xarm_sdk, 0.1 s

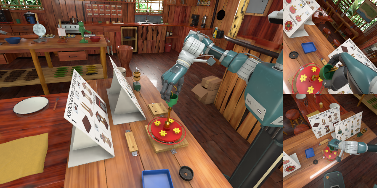R 475 22 249, 0 1 -100, 75 67 1, 46, tips 15 14 124, 24 75 126, 6 75 125, -10 43 56, -22 42 51. Base. Camera 587 576 593, 3 -85 -52, -100 -6 4
arm.set_servo_cartesian([474.6, 21.7, 249.2, 179.3, -0.5, 131.7])
arm.set_gripper_position(407)
arm.move_thumb(15.1, 14.0, 124.3)
arm.move_index(23.6, 74.9, 125.6)
arm.move_middle(6.0, 74.9, 125.5)
arm.move_ring(-10.1, 43.2, 55.6)
arm.move_little(-22.1, 42.1, 51.1)
base.move(0.0, 0.0, 0.0)

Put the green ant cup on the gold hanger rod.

arm.set_servo_cartesian([475.0, 22.4, 243.8, 179.3, -0.5, 131.7])
arm.set_gripper_position(275)
arm.move_thumb(16.0, 32.5, 121.4)
arm.move_index(22.7, 66.2, 124.3)
arm.move_middle(5.7, 64.2, 122.5)
arm.move_ring(-10.2, 43.5, 55.3)
arm.move_little(-21.3, 41.2, 50.7)
